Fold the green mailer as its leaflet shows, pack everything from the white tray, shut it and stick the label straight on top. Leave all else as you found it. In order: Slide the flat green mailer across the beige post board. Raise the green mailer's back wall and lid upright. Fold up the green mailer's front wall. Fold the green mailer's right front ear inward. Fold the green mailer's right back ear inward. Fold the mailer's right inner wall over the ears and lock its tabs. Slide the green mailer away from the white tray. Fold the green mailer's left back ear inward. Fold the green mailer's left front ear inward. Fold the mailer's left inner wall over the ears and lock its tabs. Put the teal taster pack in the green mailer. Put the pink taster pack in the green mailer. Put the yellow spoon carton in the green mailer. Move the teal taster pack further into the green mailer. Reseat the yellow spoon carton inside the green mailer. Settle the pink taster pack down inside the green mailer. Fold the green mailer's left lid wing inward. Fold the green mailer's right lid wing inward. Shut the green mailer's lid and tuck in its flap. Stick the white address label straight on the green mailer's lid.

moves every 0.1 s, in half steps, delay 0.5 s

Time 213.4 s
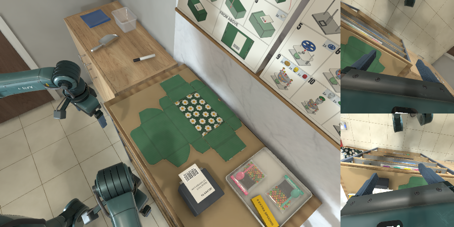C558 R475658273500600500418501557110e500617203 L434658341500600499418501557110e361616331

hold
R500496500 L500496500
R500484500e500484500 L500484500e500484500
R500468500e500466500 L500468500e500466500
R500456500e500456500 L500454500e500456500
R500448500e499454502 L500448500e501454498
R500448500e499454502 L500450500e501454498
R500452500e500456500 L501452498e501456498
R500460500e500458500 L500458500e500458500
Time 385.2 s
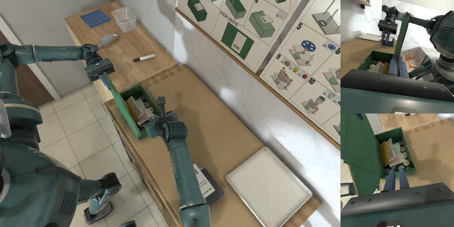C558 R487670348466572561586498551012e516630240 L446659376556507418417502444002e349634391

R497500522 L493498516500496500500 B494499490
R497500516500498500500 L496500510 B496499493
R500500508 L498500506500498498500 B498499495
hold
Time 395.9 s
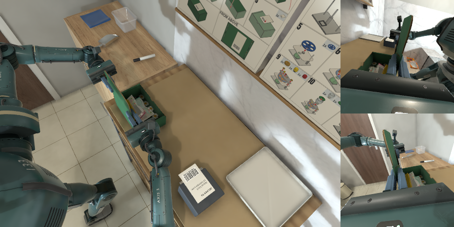C558 R465659349445507583583497555006e497668229 L449659374559507419419502441007e352631388

L501500493501502498509
L502500494
hold
L492496514500502500507
L476490540
L465486561500500500511
L461486566
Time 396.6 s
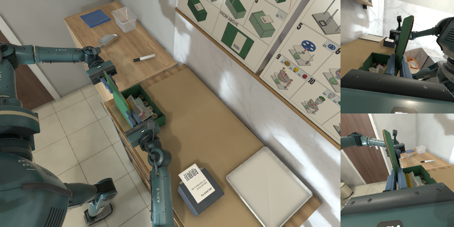C558 R464659349444507583583497556006e497668230 L449659373559507419419502441013e352631388

L461474546499494502485
L464452510500484503500
L465432483502478504474e426456455
L464426474502476504500
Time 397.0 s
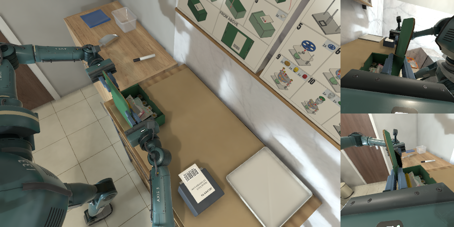C558 R464659350444507583583497556006e497668230 L447658377558507419418502442023e352631388

L484440465500482503500
L522462446499492502500
L552480434
L563488433500500500500
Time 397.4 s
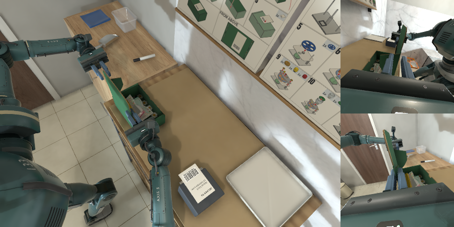C558 R464659350444507583583498556006e497668230 L439652386562508422422502438017e347627385

L549494450
L524498476
hold
hold
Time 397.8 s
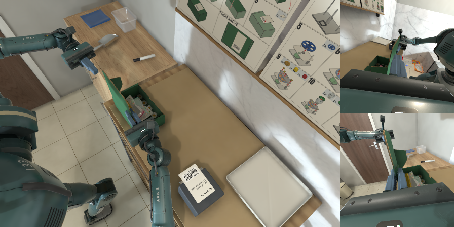C558 R464659350444508583583497556006e497668230 L437639378571510431430500428000e335620377

hold
L500500500
hold
L507500508502498501500
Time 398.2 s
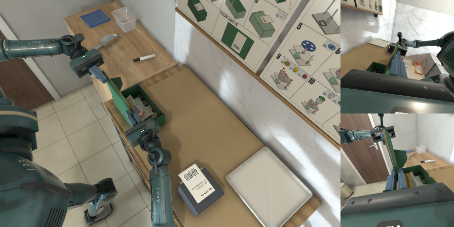C558 R464659350444507583583498556006e497668230 L447638367571510431430500428000e338622379

R503498502498500503500 L516498518503494502500
R505498504498500506500 L524500524505496507500
R505500504497500508500 L530502526508500509500
R506500505493498509500e503490502 L538508530510504510500
R508500506491498511500 L543514536510506510500
R511500509489496514500 L549526541510508510500
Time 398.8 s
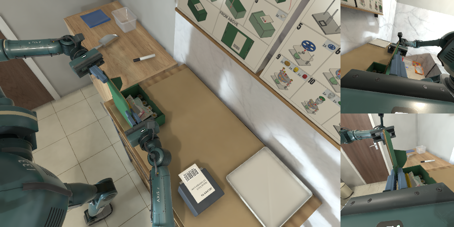C558 R464659350444507583583497556006e497668230 L447638368572510431431500428000e338622379

R514502508488494519500 L552538544510510510500
R517504511484494523500 L549552544509516507500
R520506513481496528500 L545564540506520505500
R522508514479496530500 L537568534503520502500
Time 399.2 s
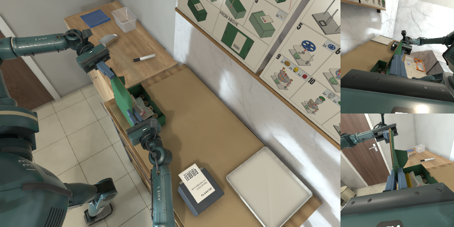C558 R466659351445507583584504555006e498667231 L453638372571517432431500428000e344625384

R522510514479496530500 L530564526499520502500
R520512516478498528500 L523562516496520499500
R522514517478498528500 L517562511492518497500
R520516516479498530500 L511560506489516494500
